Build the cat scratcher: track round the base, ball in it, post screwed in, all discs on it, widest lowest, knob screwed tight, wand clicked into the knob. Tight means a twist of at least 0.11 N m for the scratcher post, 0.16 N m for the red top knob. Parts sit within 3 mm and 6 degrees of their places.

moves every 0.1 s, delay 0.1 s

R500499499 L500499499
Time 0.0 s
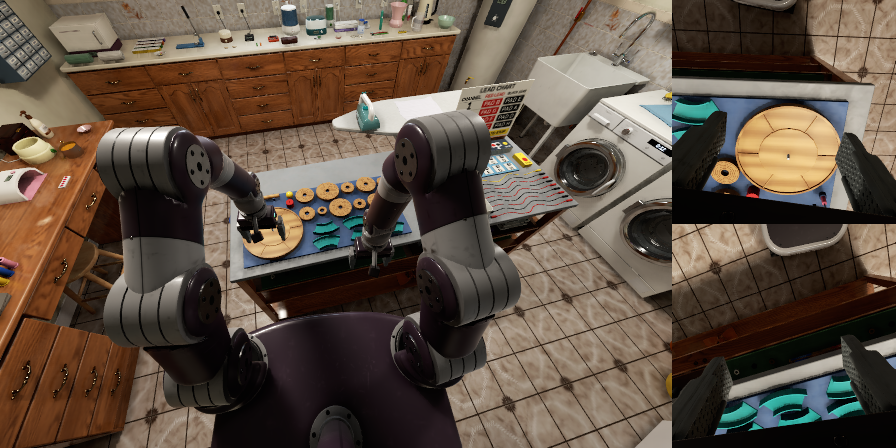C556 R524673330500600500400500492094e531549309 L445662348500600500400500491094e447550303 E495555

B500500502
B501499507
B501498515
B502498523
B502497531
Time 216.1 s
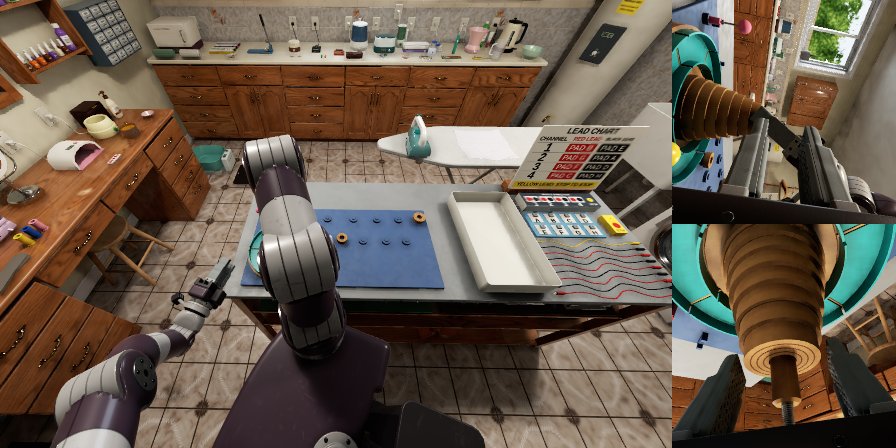C553 R444674379464585539428501431072e475563327 L415665341529500596500400500028e418607254 E431552

hold
R500496498
R500484498
R501471499e505479487
R503459500501504500500
R509455501501508501497
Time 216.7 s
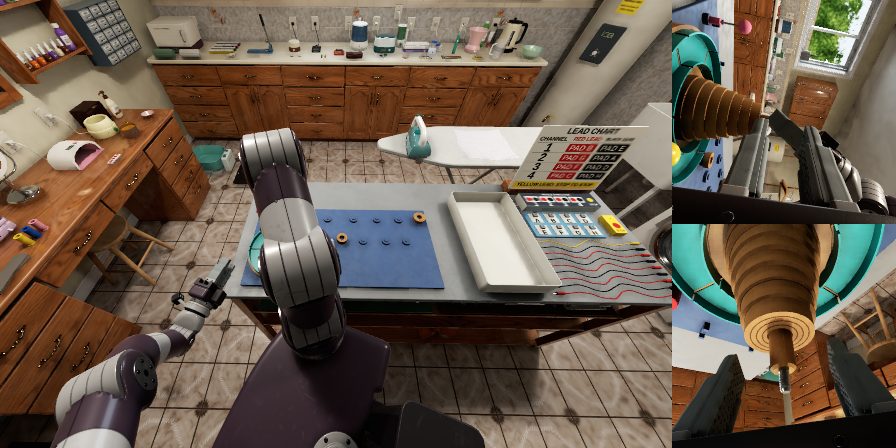C553 R445664379465584540426501433072e477555321 L415665341529500596500400500028e418607254 E431552

R529469507500511501500
R551488514500513501497
R562502518501514501500
R564509519502515501497
R563513518502517500500
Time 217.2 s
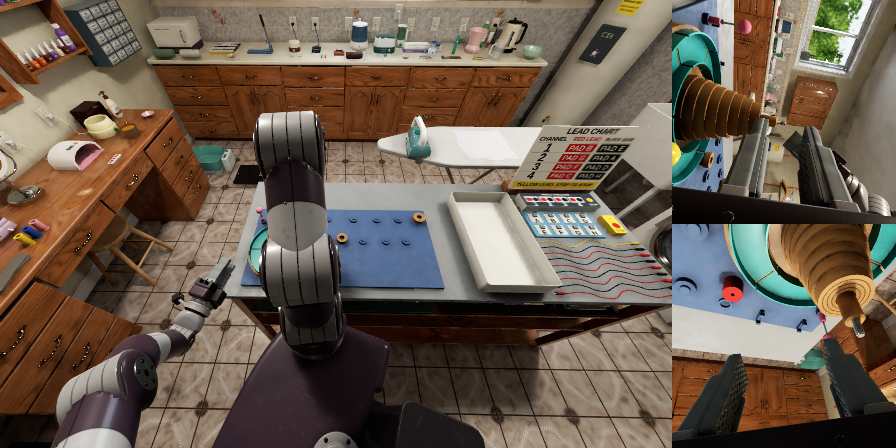C553 R469658386473583549413500451063e487551321 L415665341529500596500400500028e418607254 E431552

R563516517502518500500
R563517517502519500500
R564517517503519500500
R565518517503519500500
R565518516502520499500
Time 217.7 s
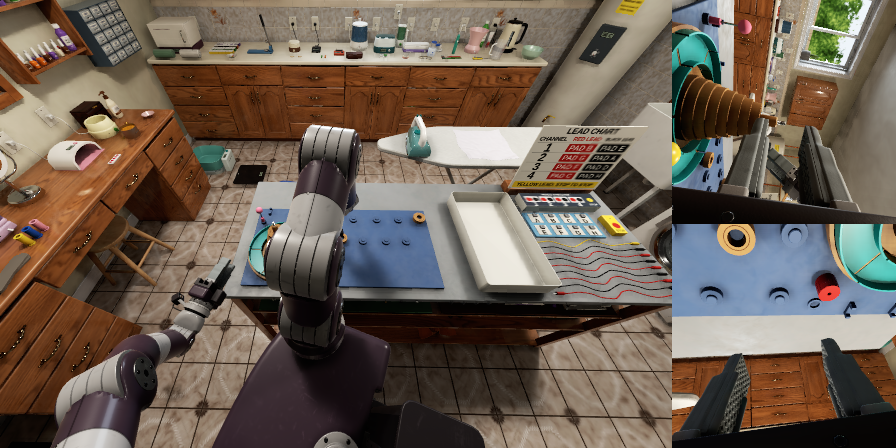C553 R503668396489581558402499482063e500561328 L415665341529500596500400500028e418607254 E431552

R565517516502520499500
R565517516503520499500
R565517516503520499500
R564517516503520499500
R565517516502519498500
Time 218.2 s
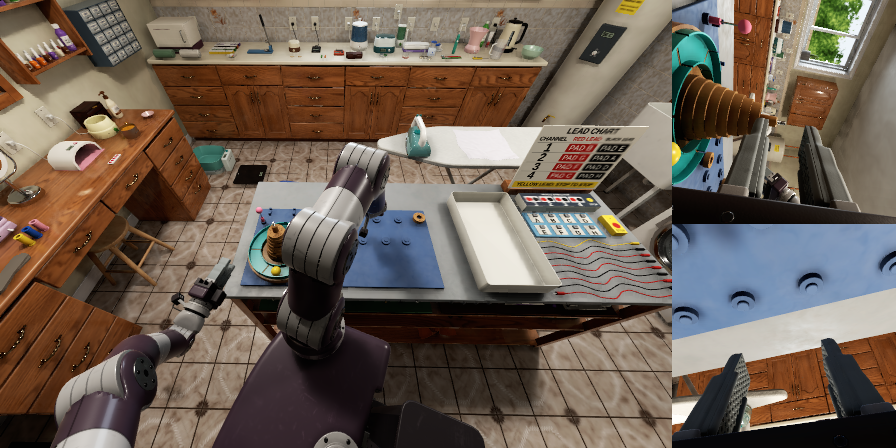C553 R537678405510578561401499517063e514574335 L415665341529500596500400500028e418607254 E431552

R565517515502519498500
R565517515502518499500
R564517515502518499500
R564517515502517498500
R562516514502515498500
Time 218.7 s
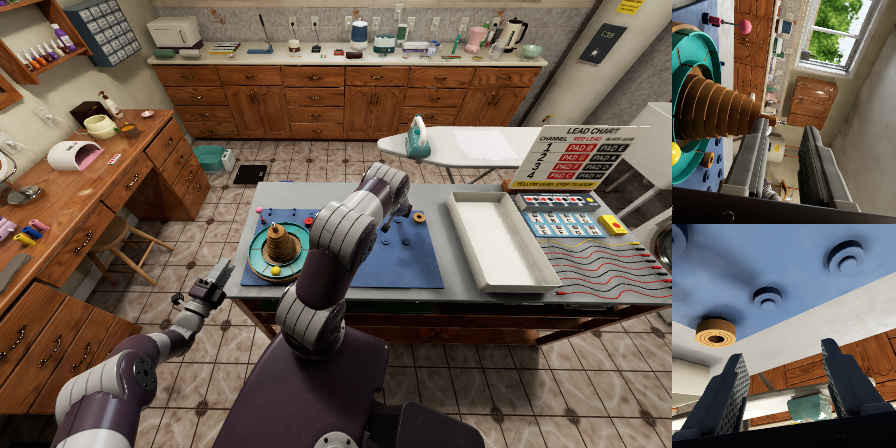C553 R570688414530577557412499547063e527592342 L415665341529500596500400500028e418607254 E431552

R556516512502513498500
R548517510502511498500
R537518508502509498500
R527518506501506499500
R515511503501504499500
